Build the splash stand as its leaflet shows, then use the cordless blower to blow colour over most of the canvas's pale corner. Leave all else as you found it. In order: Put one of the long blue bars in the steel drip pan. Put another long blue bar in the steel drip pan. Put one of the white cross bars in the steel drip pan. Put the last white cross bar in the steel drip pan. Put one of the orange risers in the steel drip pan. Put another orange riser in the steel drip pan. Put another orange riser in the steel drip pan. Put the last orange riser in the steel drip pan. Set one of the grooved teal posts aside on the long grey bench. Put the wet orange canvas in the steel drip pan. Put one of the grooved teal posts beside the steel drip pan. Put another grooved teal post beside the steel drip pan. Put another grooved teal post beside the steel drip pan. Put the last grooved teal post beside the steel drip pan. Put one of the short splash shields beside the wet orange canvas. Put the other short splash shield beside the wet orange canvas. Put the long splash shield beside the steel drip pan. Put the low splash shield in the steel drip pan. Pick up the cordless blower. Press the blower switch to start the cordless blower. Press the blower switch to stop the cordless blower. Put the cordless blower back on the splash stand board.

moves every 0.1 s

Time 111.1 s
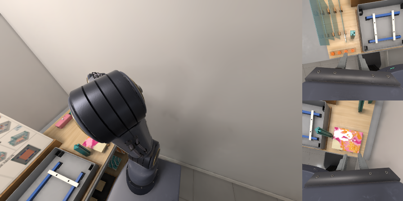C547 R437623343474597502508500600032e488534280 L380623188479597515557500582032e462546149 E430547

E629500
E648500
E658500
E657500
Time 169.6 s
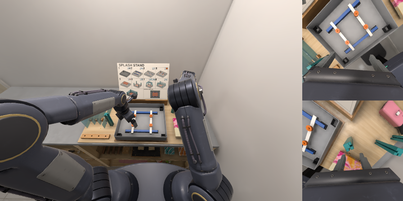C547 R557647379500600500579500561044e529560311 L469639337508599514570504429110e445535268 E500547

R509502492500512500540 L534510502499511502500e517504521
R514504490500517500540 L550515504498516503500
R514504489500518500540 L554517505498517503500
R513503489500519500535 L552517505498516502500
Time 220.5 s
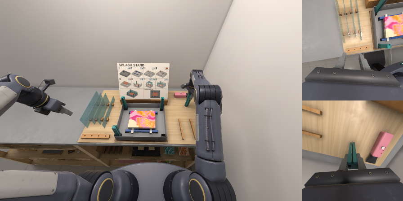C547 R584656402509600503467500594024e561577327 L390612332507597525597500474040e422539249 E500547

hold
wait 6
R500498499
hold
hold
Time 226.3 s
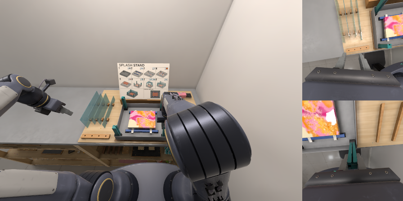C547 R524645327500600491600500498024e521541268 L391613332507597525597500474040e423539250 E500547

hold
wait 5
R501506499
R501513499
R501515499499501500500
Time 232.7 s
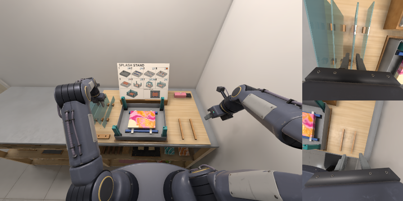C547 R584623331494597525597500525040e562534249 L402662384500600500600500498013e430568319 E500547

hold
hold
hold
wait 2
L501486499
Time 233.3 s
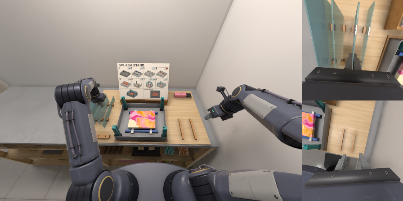C547 R584623331494597525597500525040e562534249 L402662384500600500600500498003e430569319 E500547

L502472499
L506458498
L512452496
L521450495
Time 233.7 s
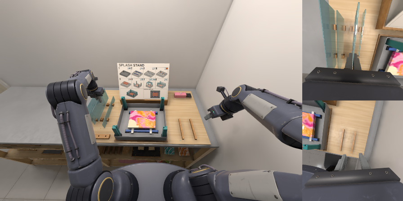C547 R584623331494597525597500525040e562534249 L405645383500600500600500498003e432562314 E500547

L529453494
L537458492
L542462490
L544466490e520483483
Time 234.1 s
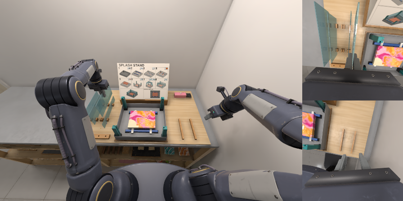C547 R584623331494597525597500525040e562534249 L418630381500600500600500498003e438553306 E500547

L545467490e520485484
L546469490
L547471489
L548473489
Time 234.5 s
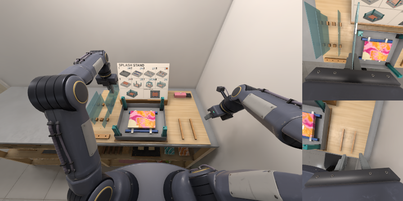C547 R584623331494597525597500525040e562534249 L440615376500600500600500498003e445547299 E500547

L549476489
L551478489
L552480489
L553483489
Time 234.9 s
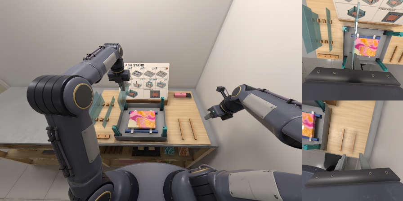C547 R584623331494597525597500525040e562534249 L461607372500600500600500498003e452544294 E500547

L553487488
L554491488
L555494488
L554499488
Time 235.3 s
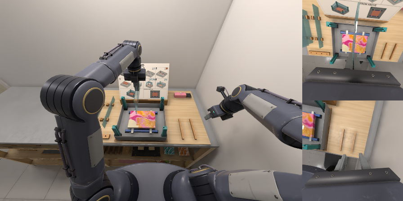C547 R584623331494597525597500525040e562534249 L484603367500600500600500498003e460543292 E500547

L554502488e527504499
L553506488
L553508488
L552512489
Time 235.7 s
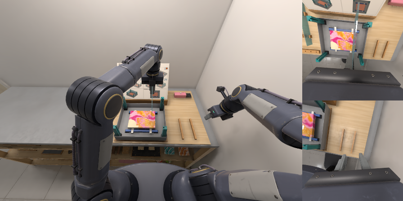C547 R584623331494597525597500525040e562534249 L507607363500600500600500498003e471545292 E500547

L550514489
L543514490
L535514491
L519514495
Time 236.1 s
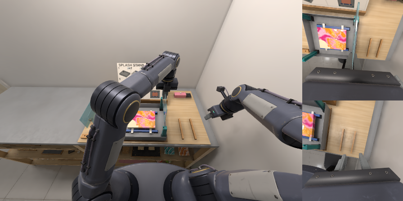C547 R584623331494597525597500525040e561534249 L524613359500600500600500498003e481549293 E500547

L507516498
L499516499
L498514499
L498508498
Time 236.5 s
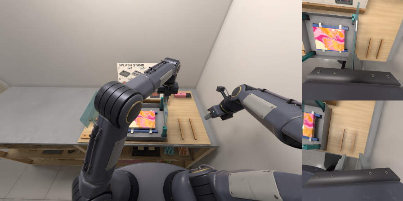C547 R584623331494597525597500525040e562534249 L524620359500600500600500498003e482550294 E500547

hold
L499499499
hold
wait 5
L498504499
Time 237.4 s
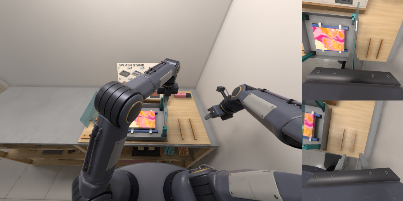C547 R584623331493597525597500525040e562534249 L524620359500600500600500498003e482550294 E500547

L497510498
L497512498
L498510499
L499505499
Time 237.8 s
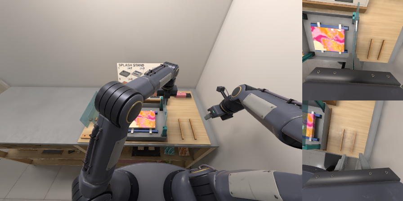C547 R584623331493597525597500525040e562534249 L524624359500600500600500498003e482550294 E500547

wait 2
L499499499
hold
L498500499
hold
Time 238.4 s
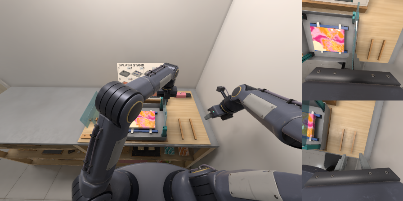C547 R584623331493597525597500525040e562534249 L524625359500600500600500498003e482550294 E500547

hold
hold
L499509499
L499521499
L498531498
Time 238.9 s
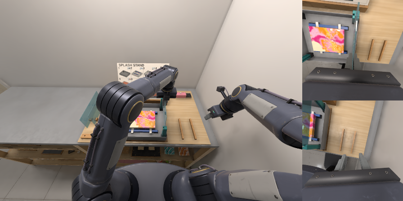C547 R584623331493597525597500525040e562534249 L524628359500600500600500498003e483551295 E500547

L499534499e509507504
L499535499
L499534499
L498530499
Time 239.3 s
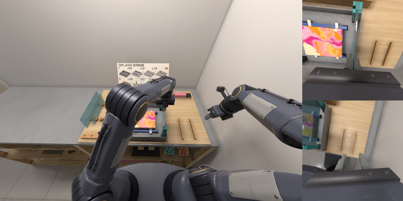C547 R584623331493597525597500525040e562534249 L524645359500600500600500498003e486555297 E500547

L498525499
L499519499
L499514498
L499507499
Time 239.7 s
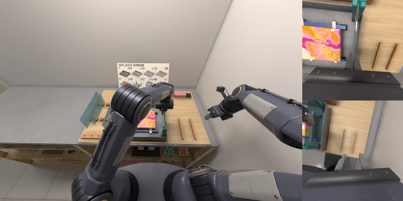C547 R584623331493597525597500525040e562534249 L524654359500600500600500498003e488557300 E500547

hold
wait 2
L499501499500500500518
hold
hold
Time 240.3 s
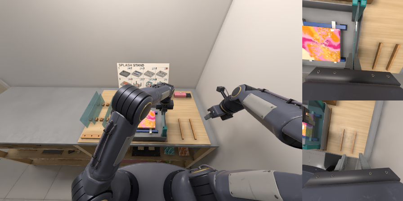C547 R584623331494597525597500525040e562534249 L524654359500600500600500498003e488558300 E500547

hold
L499499499
hold
L499492499
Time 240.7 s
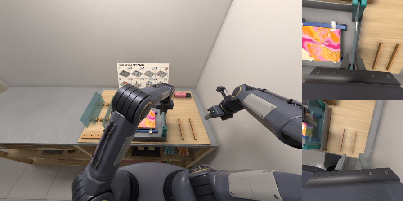C547 R584623331493597525597500525040e562534249 L524654359500600500600500498021e488558300 E500547

L499481499
L499466499
L499454499
L494449500
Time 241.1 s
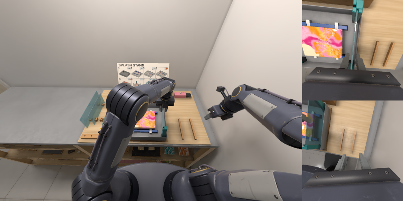C547 R584623331493597525597500525040e562534249 L524642359500600500600500498021e485554297 E500547

L486450501
L472459504500500500510
L458473507
L448489508
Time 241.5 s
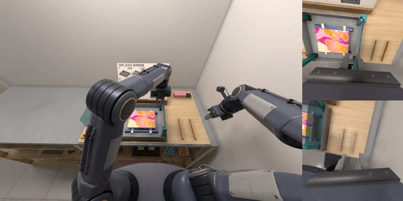C547 R584623331493597525597500525040e562534249 L513625361500600500600500498021e477548294 E500547

L445501509
L447507509e479495502
L446509509
L446508508
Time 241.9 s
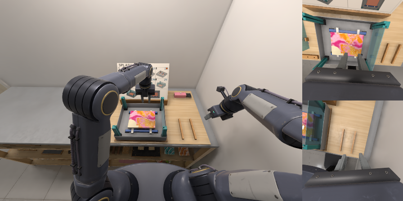C547 R584623331493597525597500525040e562534249 L491627365500600500600500498031e466545294 E500547

L446508508
L444509509
L446509509
L446509509
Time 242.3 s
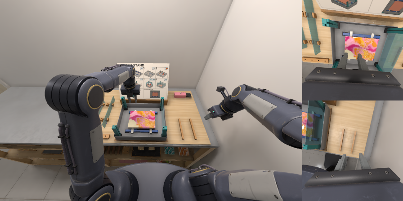C547 R584623331493597525597500525040e562534249 L471631369500600500600500498031e457545297 E500547

L446508509
L447508509
L446508509
L447508509
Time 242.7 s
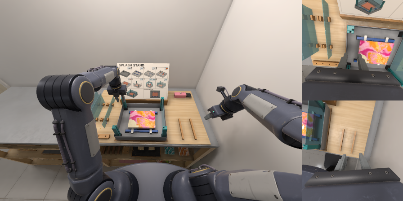C547 R584623331494597525597500525040e562534249 L446635374501600500600499498031e448547301 E500547

L445509509
L446509509e484513515
L446508509
L446508509
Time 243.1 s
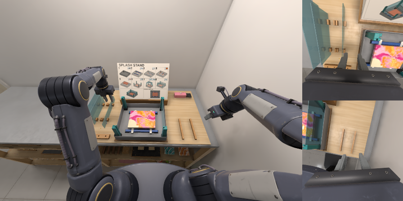C547 R584623331494597525597500525040e562534249 L426638378500600500600500498031e440553306 E500547

L446509509
L447508509
L449508508
L455507507
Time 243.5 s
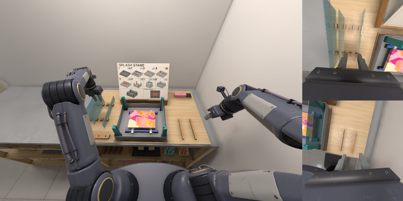C547 R584623331494597525597500525040e562534249 L401643382500600500600500498031e431561313 E500547

L463506506
L476503504
L490501500
hold
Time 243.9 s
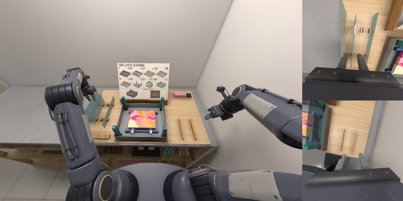C547 R584623331494597525597500525040e562534249 L390645384501600500600499498031e425567316 E500547

L501499499
hold
hold
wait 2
L502499499
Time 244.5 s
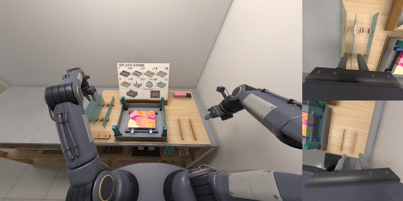C547 R584623331494597525597500525040e562534249 L390645384500600500600500498031e425567316 E500547

hold
hold
hold
L500509499
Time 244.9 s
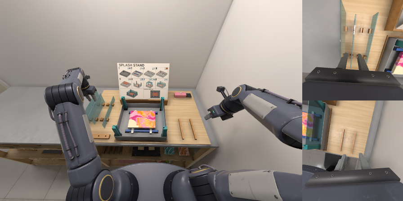C547 R584623331494597525597500525040e562534249 L391645384500600500600500498031e425567316 E500547

L500519498
L500526498
L500526499
L500522499
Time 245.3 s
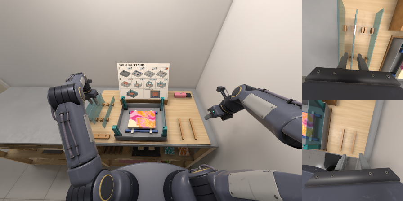C547 R584623331494597525597500525040e562534249 L390653384500600500600500498031e425570318 E500547

L500516499
L501513499
L501511499500500500470
L500507499
